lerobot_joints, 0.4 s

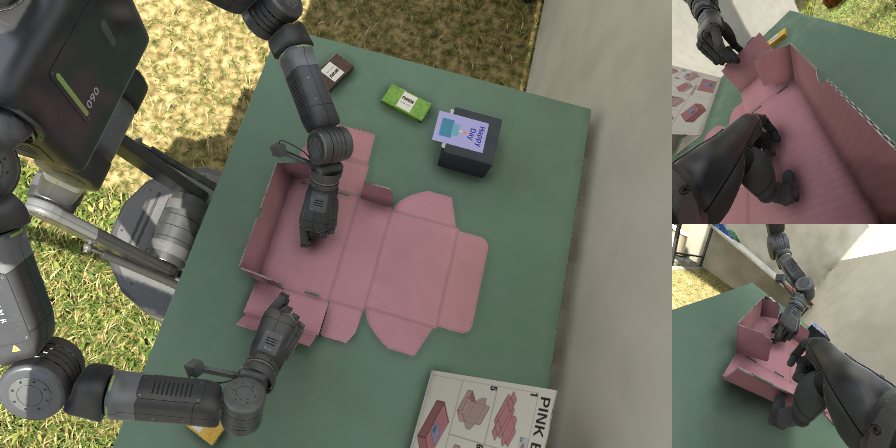R joints 28 46 -35 76 110 -74 -86, 420 -243 79, 0 33 -94, 7 94 33, 29, tips 16 17 107, 16 77 108, 6 44 74, -10 40 66, -21 39 60. L joints 42 21 -69 78 71 -52 -43, 414 -12 -1, 0 0 -100, -9 100 0, 30, tips 16 -16 107, 16 -78 107, 6 -44 74, -10 -40 66, -21 -39 60. Torso joints 377. Base. Camera 544 -383 1153, -7 32 -94, 96 29 3
{"right_j1.pos": 27.7, "right_j2.pos": 46.5, "right_j3.pos": -34.5, "right_j4.pos": 76.3, "right_j5.pos": 109.8, "right_j6.pos": -73.5, "right_j7.pos": -86.2, "right_grip.pos": 30, "right_thumb_x.pos": 15.9, "right_thumb_y.pos": 16.5, "right_thumb_z.pos": 106.7, "right_index_x.pos": 16.0, "right_index_y.pos": 77.3, "right_index_z.pos": 107.5, "right_middle_x.pos": 6.2, "right_middle_y.pos": 43.6, "right_middle_z.pos": 74.4, "right_ring_x.pos": -9.7, "right_ring_y.pos": 39.9, "right_ring_z.pos": 66.2, "right_little_x.pos": -21.5, "right_little_y.pos": 39.5, "right_little_z.pos": 59.6, "left_j1.pos": 42.4, "left_j2.pos": 20.7, "left_j3.pos": -69.1, "left_j4.pos": 78.2, "left_j5.pos": 71.3, "left_j6.pos": -51.6, "left_j7.pos": -42.9, "left_grip.pos": 31, "left_thumb_x.pos": 15.8, "left_thumb_y.pos": -16.3, "left_thumb_z.pos": 106.9, "left_index_x.pos": 15.9, "left_index_y.pos": -77.9, "left_index_z.pos": 107.5, "left_middle_x.pos": 6.1, "left_middle_y.pos": -43.8, "left_middle_z.pos": 74.3, "left_ring_x.pos": -9.6, "left_ring_y.pos": -40.3, "left_ring_z.pos": 66.2, "left_little_x.pos": -21.3, "left_little_y.pos": -38.9, "left_little_z.pos": 59.7, "t1.pos": 377.0, "forward.pos": 0.0, "left.pos": 0.0, "turn_left.pos": 0.0}

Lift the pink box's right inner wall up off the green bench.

{"right_j1.pos": 34.1, "right_j2.pos": 44.2, "right_j3.pos": -41.5, "right_j4.pos": 92.9, "right_j5.pos": 95.3, "right_j6.pos": -68.3, "right_j7.pos": -62.0, "right_grip.pos": 30, "right_thumb_x.pos": 15.6, "right_thumb_y.pos": 17.0, "right_thumb_z.pos": 106.3, "right_index_x.pos": 15.8, "right_index_y.pos": 77.4, "right_index_z.pos": 107.5, "right_middle_x.pos": 6.2, "right_middle_y.pos": 43.6, "right_middle_z.pos": 73.9, "right_ring_x.pos": -9.7, "right_ring_y.pos": 39.9, "right_ring_z.pos": 66.3, "right_little_x.pos": -21.3, "right_little_y.pos": 39.5, "right_little_z.pos": 59.7, "left_j1.pos": 41.9, "left_j2.pos": 20.4, "left_j3.pos": -69.3, "left_j4.pos": 77.0, "left_j5.pos": 71.6, "left_j6.pos": -51.1, "left_j7.pos": -43.9, "left_grip.pos": 31, "left_thumb_x.pos": 15.8, "left_thumb_y.pos": -17.3, "left_thumb_z.pos": 106.9, "left_index_x.pos": 15.2, "left_index_y.pos": -79.2, "left_index_z.pos": 109.5, "left_middle_x.pos": 6.1, "left_middle_y.pos": -43.8, "left_middle_z.pos": 74.8, "left_ring_x.pos": -9.7, "left_ring_y.pos": -40.5, "left_ring_z.pos": 66.7, "left_little_x.pos": -20.9, "left_little_y.pos": -38.9, "left_little_z.pos": 60.0, "t1.pos": 376.7, "forward.pos": 0.0, "left.pos": 0.1, "turn_left.pos": 0.0}
